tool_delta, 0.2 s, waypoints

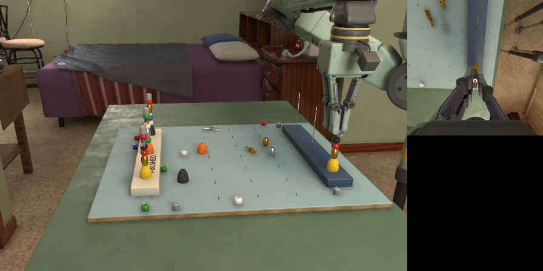R 250 231 656, 0 100 0, 99 0 12, 9. Base. Camera 355, 0 37 93, 100 0 0

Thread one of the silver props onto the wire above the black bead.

R500500506500500499511 B500500500
